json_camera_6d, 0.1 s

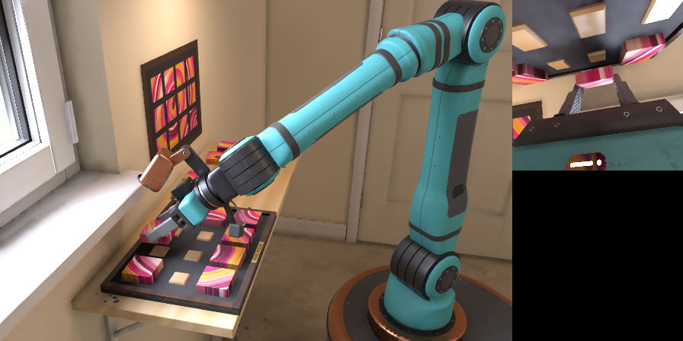R -183 107 877, -77 51 39, -18 42 -89, 54. Camera 1372, 0 -91 -42
{"arm": {"position": [-0.183, 0.107, 0.877], "rotation": [0.617, 0.753, 0.229, -0.176, 0.416, -0.892], "gripper": 0.054}}

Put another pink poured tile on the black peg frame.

{"arm": {"position": [-0.187, 0.116, 0.872], "rotation": [0.612, 0.765, 0.201, -0.227, 0.413, -0.882], "gripper": 0.044}}
